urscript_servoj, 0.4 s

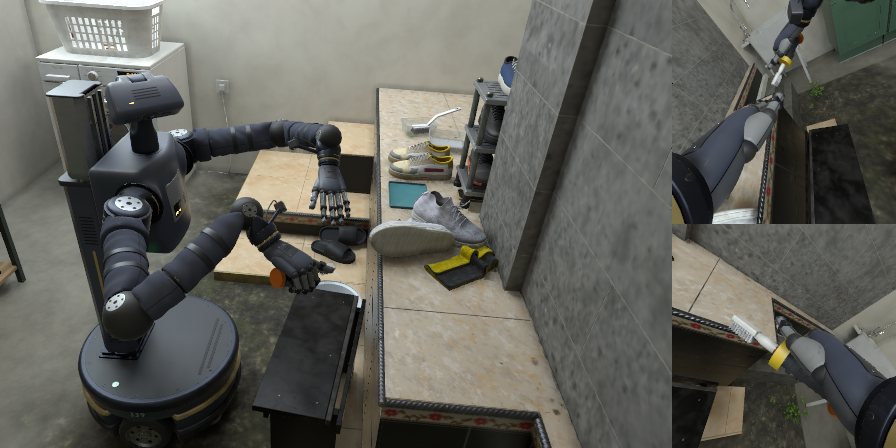R joints 76 72 -53 122 51 -96 63, 516 -375 832, 17 -12 -98, 89 -41 21, 0, tips 65 96 78, 21 42 88, 5 38 83, -11 38 76, -29 41 67. L joints 95 20 -74 80 111 -66 -14, 537 -64 856, -10 -17 -98, -24 96 -14, 28, tips 55 -104 75, 26 -139 102, 4 -154 102, -18 -145 98, -40 -123 85. Torso joints 399. Base. Camera 571 -1249 1564, 1 85 -53, 100 3 6
servoj([1.3198, 1.2481, -0.9207, 2.1355, 0.8944, -1.6759, 1.1009]) # right
rq_move(255) # right
set_thumb([0.065, 0.096, 0.078]) # right
set_index([0.021, 0.042, 0.088]) # right
set_middle([0.005, 0.038, 0.083]) # right
set_ring([-0.011, 0.038, 0.076]) # right
set_little([-0.029, 0.041, 0.067]) # right
servoj([1.6653, 0.3482, -1.2998, 1.3926, 1.9293, -1.1550, -0.2433]) # left
rq_move(181) # left
set_thumb([0.055, -0.104, 0.075]) # left
set_index([0.026, -0.139, 0.102]) # left
set_middle([0.004, -0.154, 0.102]) # left
set_ring([-0.018, -0.145, 0.098]) # left
set_little([-0.040, -0.123, 0.085]) # left
set_torso([0.399])
set_base([0.000, 0.000, 0.0000])

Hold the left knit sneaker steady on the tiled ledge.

servoj([1.3208, 1.2480, -0.9201, 2.1354, 0.8956, -1.6771, 1.1004]) # right
set_thumb([0.064, 0.095, 0.080]) # right
set_index([0.021, 0.041, 0.082]) # right
set_middle([0.005, 0.038, 0.076]) # right
set_ring([-0.011, 0.037, 0.072]) # right
set_little([-0.029, 0.041, 0.066]) # right
servoj([1.6654, 0.3485, -1.2998, 1.3935, 1.9291, -1.1547, -0.2427]) # left
set_thumb([0.056, -0.104, 0.075]) # left
set_index([0.026, -0.143, 0.098]) # left
set_middle([0.004, -0.153, 0.102]) # left
set_base([0.000, 0.000, -0.0240])
